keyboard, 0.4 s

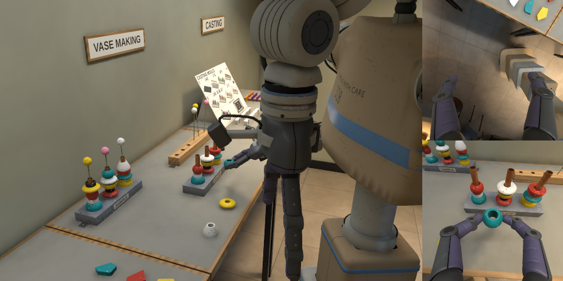R 63 544 1127, -77 58 28, 35 0 94, 33, tips 0 -25 145, 0 25 146. L 83 270 379, 0 100 0, -3 0 100, 126, tips 0 75 146, 0 -74 147. Base. Camera 640, 0 38 93, 100 1 0

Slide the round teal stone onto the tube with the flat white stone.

R> a45 r62 w38 e1 x15
